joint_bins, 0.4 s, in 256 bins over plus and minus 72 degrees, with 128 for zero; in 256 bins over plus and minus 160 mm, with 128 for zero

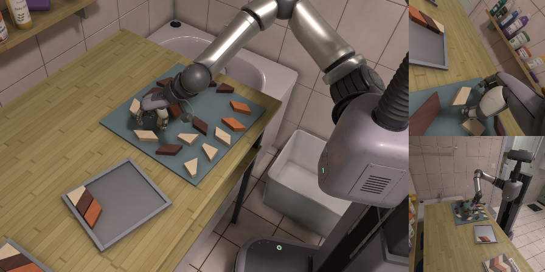R joints 123 40 44 108 -118 -44 80, 557 -109 866, 7 0 -100, 100 6 7, 30, tips 12 10 105, 12 69 106, 5 37 62, -9 34 55. Torso joints 687. Base. Camera 350 564 1618, 6 -66 -75, -98 -18 8

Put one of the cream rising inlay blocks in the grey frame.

130 138 120 128 130 134 116 96 128 128 128 128 128 128 128 128 128 128 128 128 128 128 128 128
